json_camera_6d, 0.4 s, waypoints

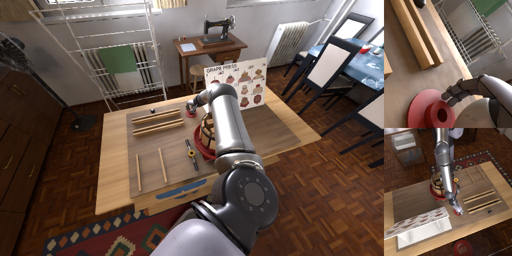R -4 -109 896, 0 60 80, -63 -62 47, 48, tips 13 9 105, 20 69 105, 5 70 105, -9 34 56. Base. Head -46 53. Camera 684, 0 -60 -80
{"arm": {"position": [-0.004, -0.109, 0.896], "rotation": [-0.780, 0.499, -0.376, -0.625, -0.623, 0.470], "gripper": 0.048, "thumb": [0.013, 0.009, 0.105], "index": [0.020, 0.069, 0.105], "middle": [0.005, 0.070, 0.105], "ring": [-0.009, 0.034, 0.056]}, "base": [0.000, 0.000, 0.000], "head": [-0.798, 0.925]}

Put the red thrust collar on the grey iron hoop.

{"arm": {"position": [-0.004, -0.109, 0.896], "rotation": [-0.780, 0.500, -0.376, -0.625, -0.624, 0.469], "gripper": 0.037, "thumb": [0.013, 0.015, 0.105], "index": [0.020, 0.064, 0.105], "middle": [0.005, 0.065, 0.105], "ring": [-0.009, 0.034, 0.056]}, "base": [0.000, 0.000, 0.000], "head": [-0.798, 0.925]}
